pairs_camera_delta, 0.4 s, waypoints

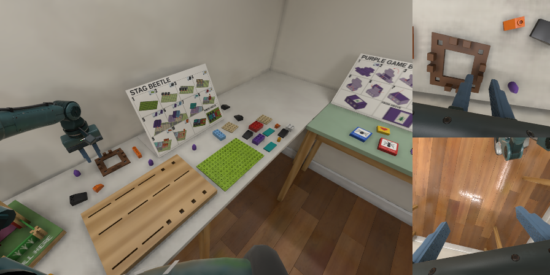R 439 198 234, 0 74 67, -96 -18 20, 110. L -434 74 697, 0 75 66, -76 43 -49, 28. Base. Camera 584, 0 -75 -66

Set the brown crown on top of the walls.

R: position x=+0 y=+0 z=-1 rotation rx=-0.7 ry=+0.2 rz=+0.0 | L: position x=-1 y=+6 z=+6 rotation rx=+0.5 ry=-0.3 rz=+0.1 grip=+1 | base forward=+0 left=+0 turn_left=+0.0
